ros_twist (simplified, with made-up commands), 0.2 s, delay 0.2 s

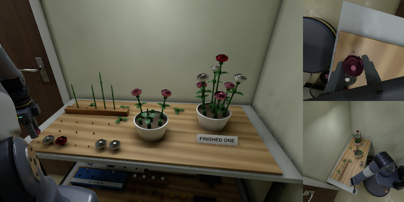R 420 225 68, 0 0 -100, 92 38 0, 34. Base. Camera -108 -255 477, 88 1 -48, -1 -100 -4

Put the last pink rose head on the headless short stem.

twist: {linear: {x: -0.024, y: -0.218, z: 0.111}, angular: {x: 0.00, y: -0.09, z: -0.29}}
gripper: {position: 0.032}
cmd_vel: {linear: {x: 0.000, y: 0.000}, angular: {z: 0.00}}
